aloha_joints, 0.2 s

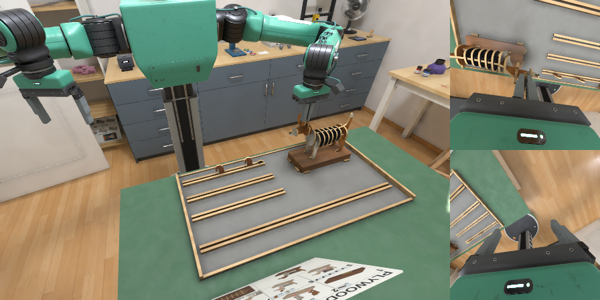R joints 99 74 -82 127 -78 102 -103, 427 -348 391, -1 0 -100, -39 -92 0, 110. L joints 62 71 -62 119 83 -95 46, 477 373 259, 0 0 -100, 1 -100 0, 5. Torso joints 760. Base. Camera 1040 -106 687, -74 23 -64, 32 95 -3
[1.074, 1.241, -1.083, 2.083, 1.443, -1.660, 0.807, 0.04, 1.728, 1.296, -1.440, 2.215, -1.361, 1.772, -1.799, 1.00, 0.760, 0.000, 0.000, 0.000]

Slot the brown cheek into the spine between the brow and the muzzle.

[1.065, 1.243, -1.087, 2.082, 1.436, -1.649, 0.804, 0.00, 1.729, 1.296, -1.440, 2.216, -1.361, 1.772, -1.799, 1.00, 0.760, 0.000, 0.000, 0.000]
